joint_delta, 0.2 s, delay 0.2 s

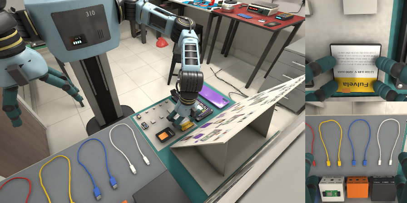R joints 122 46 -103 98 -67 98 141, 463 -199 1046, 0 0 -100, 0 100 0, 112, tips 19 -66 131, 19 66 131, -19 66 131, -19 -66 131. L joints 73 33 -85 74 -103 82 129, 552 187 773, 0 0 -100, 4 100 0, 46, tips 19 30 114, 19 -32 115, -19 -31 115, -19 30 114. Torso joints 622. Base. Camera 809 -123 1297, -59 37 -71, 56 83 -3

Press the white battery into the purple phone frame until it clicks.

R500500500499500500499500 L499499499498500499499485t500494498i500511496m500511496r500491497 B500500500
